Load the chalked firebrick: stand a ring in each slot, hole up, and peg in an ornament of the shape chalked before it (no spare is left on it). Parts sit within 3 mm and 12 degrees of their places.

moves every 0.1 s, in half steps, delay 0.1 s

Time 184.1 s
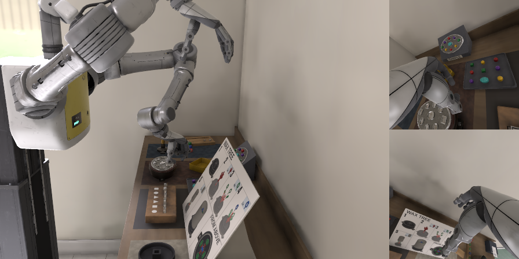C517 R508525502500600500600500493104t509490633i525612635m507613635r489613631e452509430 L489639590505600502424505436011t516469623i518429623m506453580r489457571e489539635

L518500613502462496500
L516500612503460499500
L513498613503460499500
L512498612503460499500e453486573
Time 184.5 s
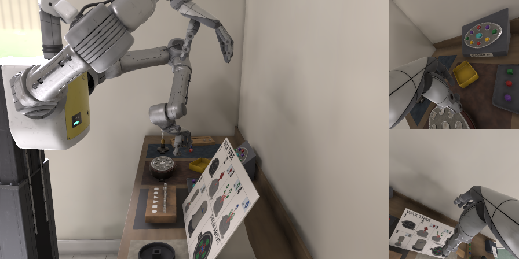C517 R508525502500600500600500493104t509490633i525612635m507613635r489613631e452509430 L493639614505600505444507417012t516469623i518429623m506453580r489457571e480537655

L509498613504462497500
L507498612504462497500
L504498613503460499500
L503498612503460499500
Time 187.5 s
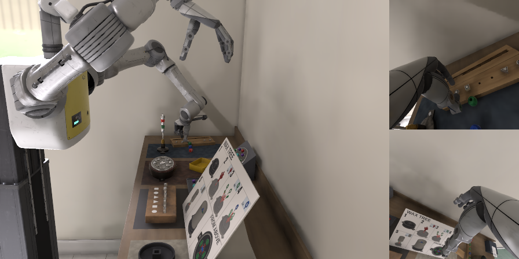C517 R508525502500600500600500493104t509490633i525612635m507613635r489613631e452509430 L491655697498599512537512408012t516469623i518429623m506453580r489457571e451543686

L496508498
L498506499
L498504499
hold
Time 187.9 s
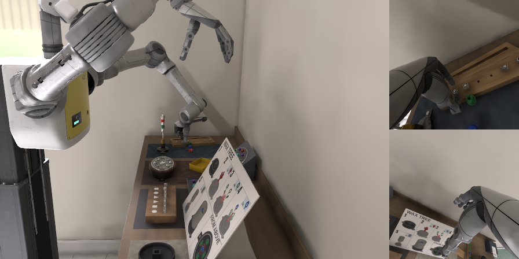C517 R508525502500600500600500493104t509490633i525612635m507613635r489613631e452509430 L490657697498599512538512408012t516469623i518429623m506453580r489457571e451544686

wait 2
Lt501496499i500503500
Lt501494499i500505500
Lt501495500
Lt501496500i501505500
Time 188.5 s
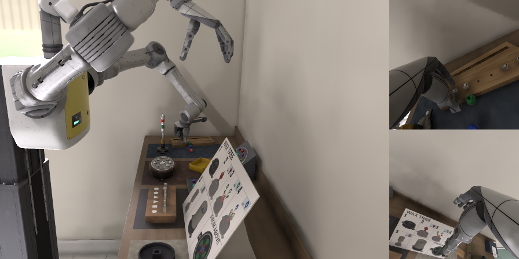C517 R508525502500600500600500493104t509490633i525612635m507613635r489613631e452509430 L490657697498599512538512408006t517465622i518432624m506453580r489457571e451544686

Lt501496500i501505500
Lt501496500i501505500
Lt501496500i500505500
Lt501496500i500505500
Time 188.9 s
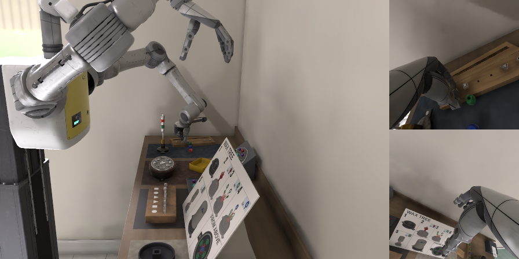C517 R508525502500600500600500493104t509490633i525612635m507613635r489613631e452509430 L490657697498599512538512408000t518460622i519437624m506453580r489457571e451544686

Lt500499499i500502498
Lm500500498r500500498
hold
Li500502499m500500497r500500497
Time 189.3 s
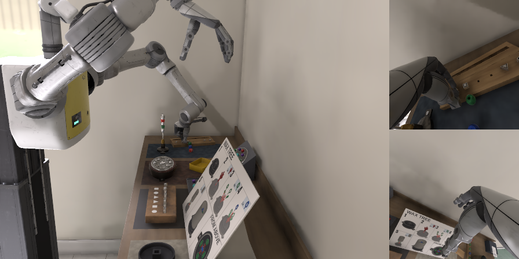C517 R508525502500600500600500493104t509490633i525612635m507613635r489613631e452509430 L490657697498599512538512408000t518461622i519438623m506453579r489456570e451544686

hold
hold
hold
L498496499
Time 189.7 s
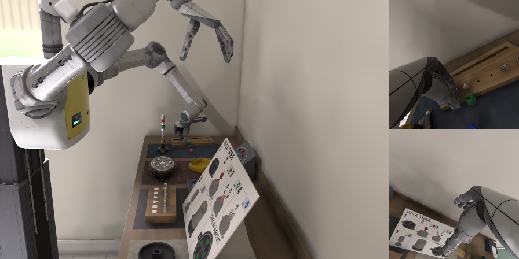C517 R508525502500600500600500493104t509490633i525612635m507613635r489613631e452509430 L490657697498599512538512408000t518461622i519438623m507453576r489457568e451544686

L498494499
hold
L497494496
L497492496
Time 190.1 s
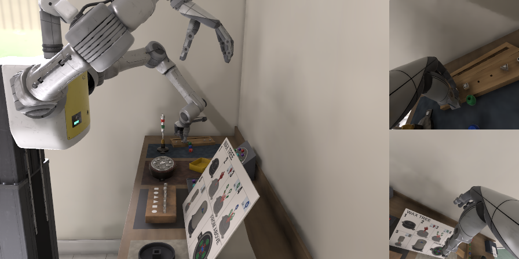C517 R508525502500600500600500493104t509490633i525612635m507613635r489613631e452509430 L490657697498599512537512408000t518461622i519438623m507453576r489457568e451544686

L498484499e505490496
L498476499
L498464495
L498452487500502500500
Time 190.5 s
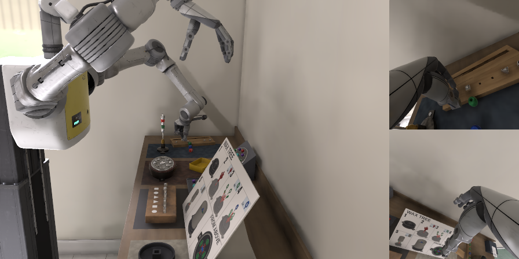C517 R508525502500600500600500493104t509490633i525612635m507613635r489613631e452509430 L490653696498599512538512408000t518461622i519438623m507453576r489457568e450540687

L496442469500508500500
L494440447500514500500
L492450419500522500500
L492464399500528500500
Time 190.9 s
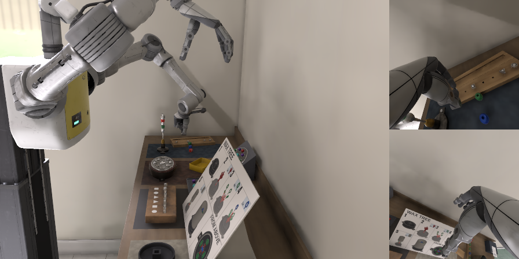C517 R508525502500600500600500493104t509490633i525612635m507613635r489613631e452509430 L490642687499599512529512405000t518461622i519438623m507453576r489457568e447534687

L491478387498532499500
L490490384497532501500e546496468
L489496382497532501500e556500462
L489498382497532501500e566504451
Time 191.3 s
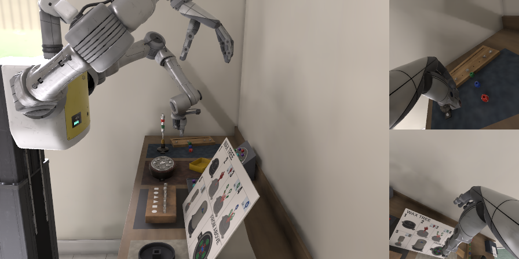C517 R508525502500600500600500493104t509490633i525612635m507613635r489613631e452509430 L488639663502599511506511401000t518461622i519438623m507453576r489457568e454533682

L489498382497532501500e565512448
L489500382497534501500e569514441
L488500384497534501500e569518432
L491498383496532500500e569514428
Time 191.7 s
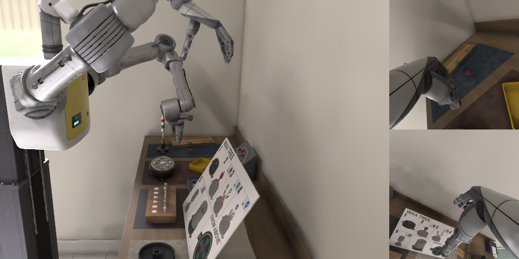C517 R508525502500600500600500493104t509490633i525612635m507613635r489613631e452509430 L487639639504600509482509402000t518461622i519438623m507453576r489457568e468535670

L491500383497532501500
L491498383497532501500
L488500384497532501500
L488498384496532500500
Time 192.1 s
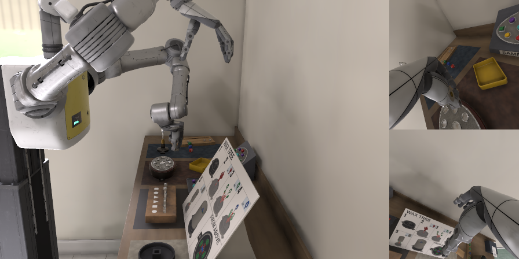C517 R508525502500600500600500493104t509490633i525612635m507613635r489613631e452509430 L485639615506600506461508408000t518461622i519438623m507453576r489457568e482539652

L490500384497534501500
L491498383497534501500e543512396
L491498383497534501500e536508392
L490498384496532503500
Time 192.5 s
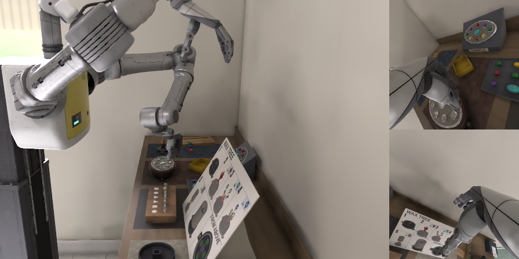C517 R508525502500600500600500493104t509490633i525612635m507613635r489613631e452509430 L484639591506600504440507420000t518461622i519438623m507453576r489457568e491543631

L490500384496532503500
L492500385497534501500
L491500387497534501500
L489498386496534503500
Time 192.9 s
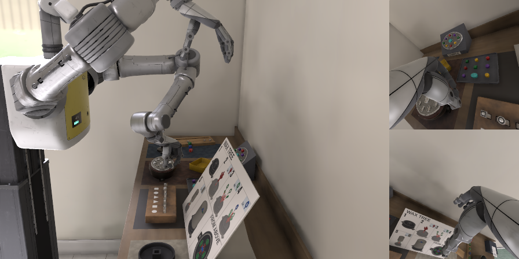C517 R508525502500600500600500493104t509490633i525612635m507613635r489613631e452509430 L482639566505600502423505436000t518461622i519438623m507453576r489457568e494545610

L490498384495532502500
L492498385496532500500
L492500385497532501500
L491500387497534501500
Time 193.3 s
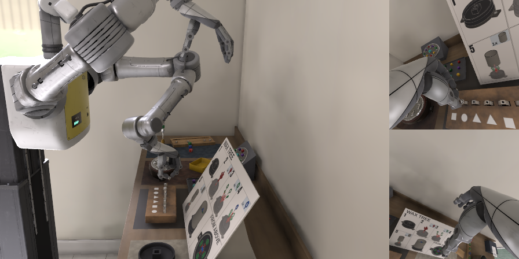C517 R508525501500600500600500493104t509490633i525612635m507613635r489613631e452509430 L481639542504600499411503456000t518461622i519438623m507453576r489457568e493545591

L492502394497532501500
L493504404496528503500
L496508421497524501500
L498512438497518501500
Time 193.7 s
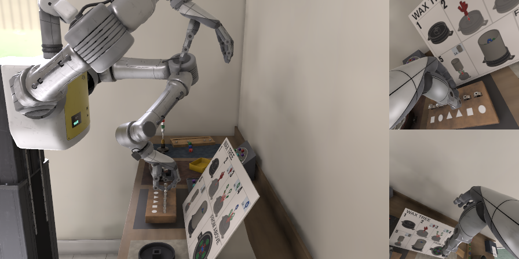C517 R508525501500600500600500493104t509490633i525612635m507613635r489613631e452509430 L479641522502600498403502475000t518461622i519438623m507453576r489457568e490546578

L498518461497512501500
L497520480497506501500
L497514496
L499504502
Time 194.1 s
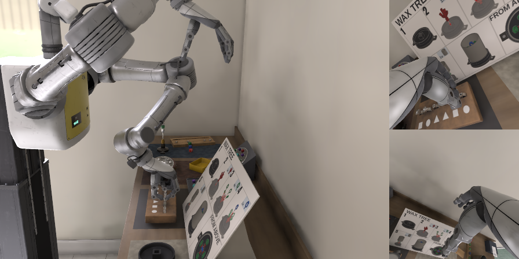C517 R508525501500600500600500493104t509490633i525612635m507613635r489613631e452509430 L479644516502600497402501480000t518461622i519438623m507453576r489457568e489548574

hold
hold
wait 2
L500500504
L499500506
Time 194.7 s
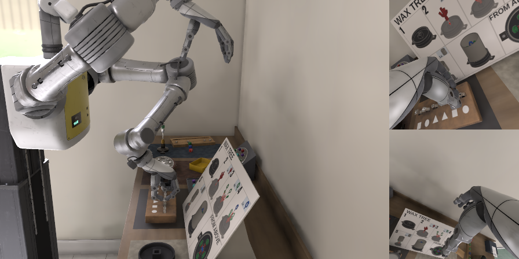C517 R508525501500600500600500493104t509490633i525612635m507613635r489613631e452509430 L479645516502600497402501480000t518461622i519438623m507453576r489457568e489548574

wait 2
L499498502
hold
L499504502
L497516501502502501500
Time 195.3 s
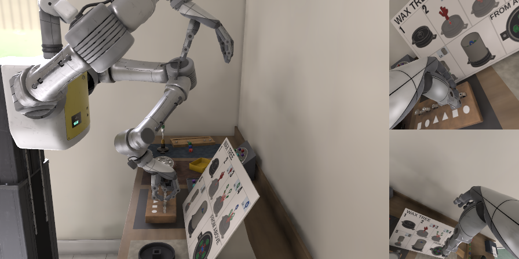C517 R508525501500600500600500493104t509490633i525612635m507613635r489613631e452509430 L479645516502600497402501480000t518461622i519438623m507453576r489457568e489549574

L498524499
L498520499502500501500
L499512502
L498506504
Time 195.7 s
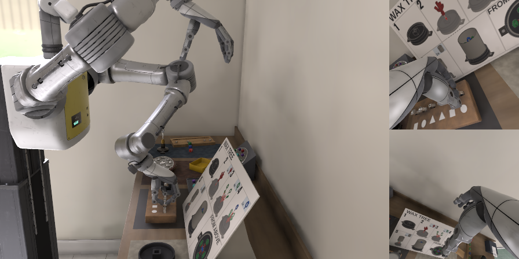C517 R508525501500600500600500493104t509490633i525612635m507613635r489613631e452509430 L479649516501600498402500480000t518461622i519438623m507453576r489457568e489552573

L499504502
L499504502
hold
L497502501
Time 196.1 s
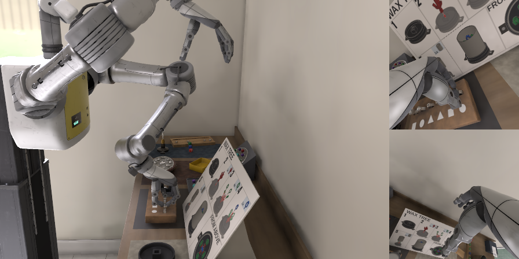C517 R508525501500600500600500493104t509490633i525612635m507613635r489613631e452509430 L479650516501600498402501480000t518461622i519438623m507453576r489457568e489552573

L497502501
hold
hold
hold
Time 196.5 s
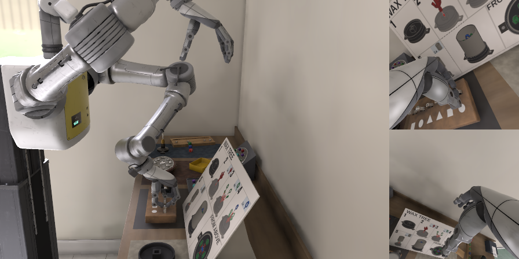C517 R508525501500600500600500493104t509490633i525612635m507613635r489613631e452509430 L479651516501600498402501480000t518461622i519438623m507453576r489457568e488553573

Lt499498500i500501500
L498500504t500499500
L498498504t500501500i500499500
L499494502
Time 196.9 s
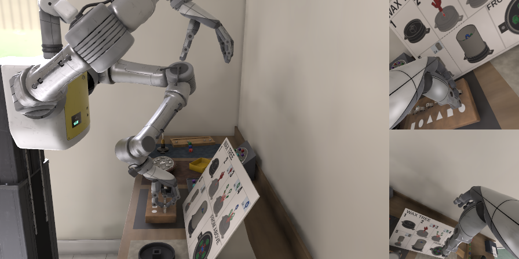C517 R508525501500600500600500493104t509490633i525612635m507613635r489613631e452509430 L479651516501600498402501480000t518461622i519438624m507453576r489457568e489553573

L499482502t500502500i500498500
L497472505500498500500t499504500i499496500m500500502r500500502
L501460521500490500500t499506500i499494500r500500503
L503456538500482500500t499505500i499495500m500500502
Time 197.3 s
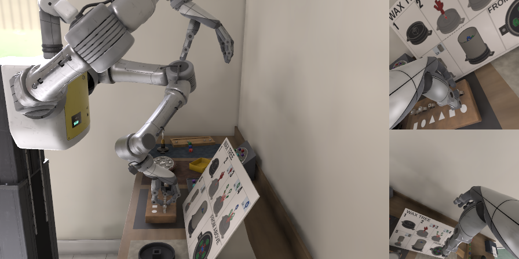C517 R508525501500600500600500493104t509490633i525612635m507613635r489613631e452509430 L479647517501600498402500479004t517464622i519434623m507453577r489457569e489549575

L504462556501472498500m500500502
L504474570501466498500r500500501
L506484575501462498500t500501500
L505490577503460499500
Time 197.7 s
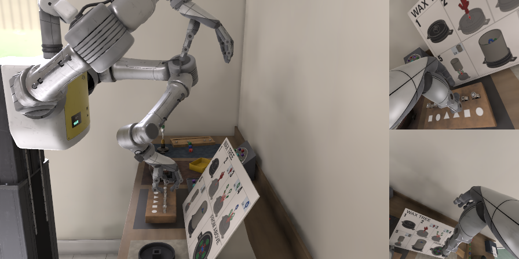C517 R508525502500600500600500493104t509490633i525612635m507613635r489613631e452509430 L480640528502600498408501460010t517468622i518430624m507453580r489457571e491546583

L504494579503458499500
L506498580503460499500
L506500580503460499500e506494544
L506500580503460499500e504486540
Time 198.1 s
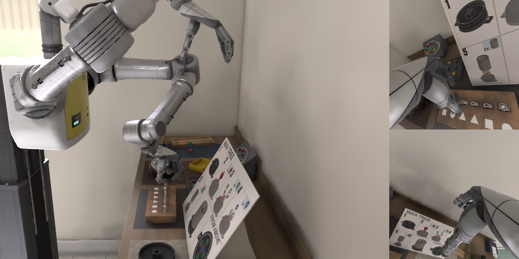C517 R508525501500600500600500493104t509490633i525612635m507613635r489613631e452509430 L482639544503600500423502436010t517468622i518430624m507453580r489457571e493547593

L507498578503460499500e505490547
L507498578503460499500
L505498577503460499500
L504500579502460501500
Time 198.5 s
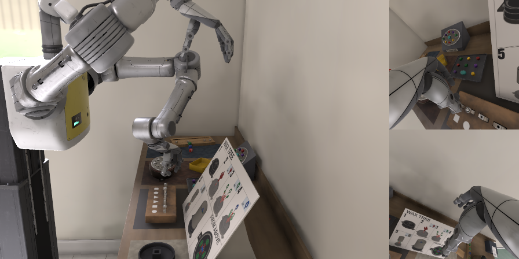C517 R508525501500600500600500493104t509490633i525612635m507613635r489613631e452509430 L484639560504600502445503417010t517468622i518430624m507453580r489457571e494546604

L507498578502460501500
L507500578503460499500
L507500578503460499500
L507498578503460499500
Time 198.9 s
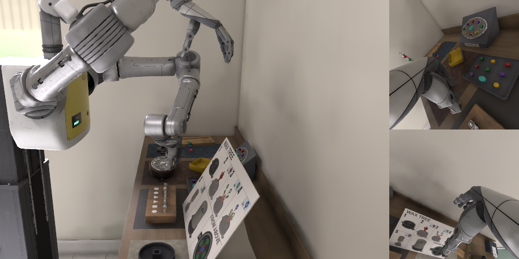C517 R508525502500600500600500493104t509490633i525612635m507613635r489613631e452509430 L485639576503600504470504405010t517468622i518430624m507453580r489457571e493547619

L507498578502460501500
L507498578503460499500
L505500577503460499500
L505500577503460499500
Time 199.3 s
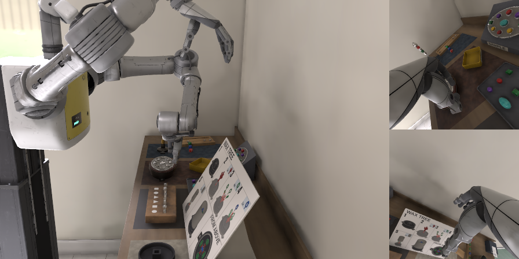C517 R508525502500600500600500493104t509490633i525612635m507613635r489613631e452509430 L487639592502600505499505400010t517468622i518430624m507453580r489457571e490547634

L508498576502460501500
L507498578502460501500
L507500578502460501500
L507498578502460501500
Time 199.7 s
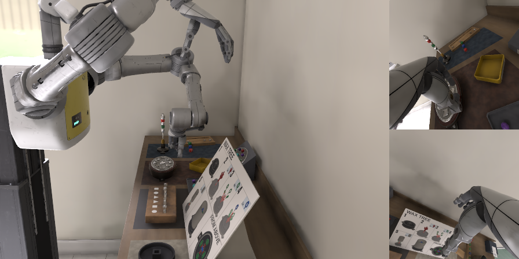C517 R508525502500600500600500493104t509490633i525612635m507613635r489613631e452509430 L488639607500600506527506404010t517468622i518430624m507453580r489457571e484546649

L506498575502462501500
L506498575503462499500
L506498575503460499500e467494550
L506498575502460501500e467494546
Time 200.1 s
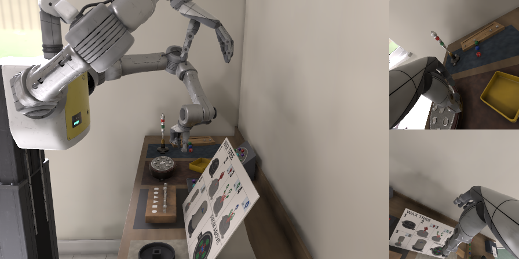C517 R508525502500600500600500493104t509490633i525612635m507613635r489613631e452508430 L490639623497600507552507415010t517468622i518430624m507453580r489457571e477545662

L508498576500460500500
L507500578500462500500
L505498577502462501500
L506498575502460501500
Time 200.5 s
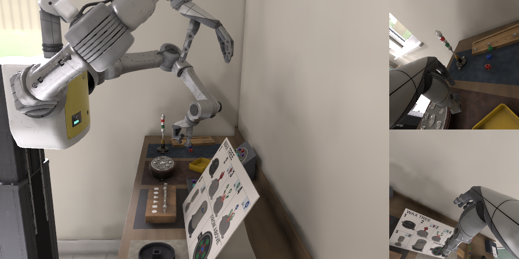C517 R508525502500600500600500493104t509490633i525612635m507613635r489613631e452508430 L492639639495600506574508433010t517468622i518430624m507453580r489457571e468544672

L506498575502460501500
L506498575502460501500
L506498575502462501500
L508498576502462501500
